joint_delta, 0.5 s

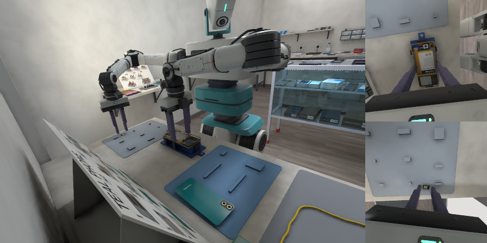R joints 103 58 -113 98 96 -78 -40, 471 -326 29, 0 0 -100, 98 -20 0, 33. L joints 99 16 -99 107 96 -81 0, 368 9 56, 0 0 -100, -100 1 0, 73. Torso joints 342. Base. Camera 798 489 393, -63 -67 -40, -70 71 -10

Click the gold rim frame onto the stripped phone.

L494499495500493504501515 B500500500
